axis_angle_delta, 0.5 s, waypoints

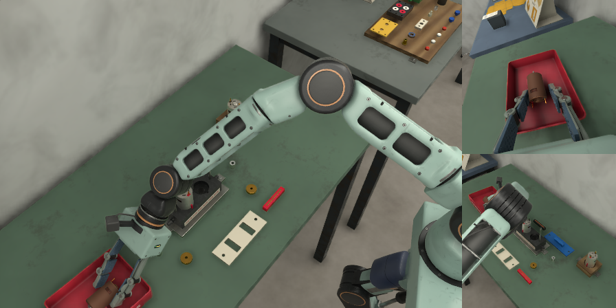R 691 245 887, 31 63 -71, 90 -44 0, 50. Base. Camera 333 531 1841, 19 -59 -79, -95 -31 1

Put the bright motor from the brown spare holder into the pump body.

position: -0.1 -0.7 6.0; rotation: -0.93 0.37 -0.04 1.3; gripper: 5.0
base: 0.0 0.0 0.0
